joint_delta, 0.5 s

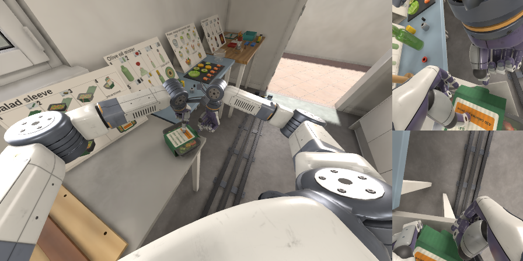R joints 54 52 -54 103 78 -96 121, 503 -214 812, -15 70 -70, 15 -68 -72, 0, tips 21 44 80, 18 48 125, 6 44 74, -10 40 66, -22 39 59. L joints 86 -2 -92 75 70 -72 50, 534 -155 841, -22 13 -97, -83 49 26, 38, tips 14 -10 125, 15 -82 126, 7 -43 74, -10 -40 66, -21 -39 59. Torso joints 597. Base. Camera 120 -30 1305, 60 -26 -76, -40 -92 0

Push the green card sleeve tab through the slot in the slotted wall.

R500499500499500500499500t500500500i500500500m500500500r500500500l500500500 L491466504423543456488495t503495500i500500500m500500500r500500500l500500500 B500500500
